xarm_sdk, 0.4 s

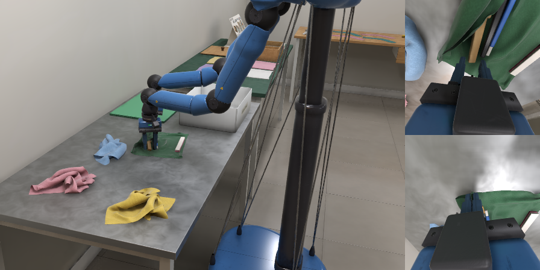R 608 -88 832, 10 0 -100, -95 -30 -9, 6. L 529 120 830, 0 -1 -100, -88 -47 0, 33. Base. Camera -140 1739 1612, 24 -89 -38, -96 -27 4
right.set_servo_cartesian([608.1, -88.0, 831.8, -174.8, -1.8, -72.4])
right.set_gripper_position(54)
left.set_servo_cartesian([529.4, 119.7, 829.8, 179.8, -0.2, -62.1])
left.set_gripper_position(302)
base.move(0.0, 0.0, 0.0)

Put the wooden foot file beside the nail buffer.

right.set_servo_cartesian([624.3, -94.7, 830.3, -172.6, -2.5, -72.5])
right.set_gripper_position(2)
left.set_servo_cartesian([529.8, 119.7, 815.8, 179.9, -0.3, -62.1])
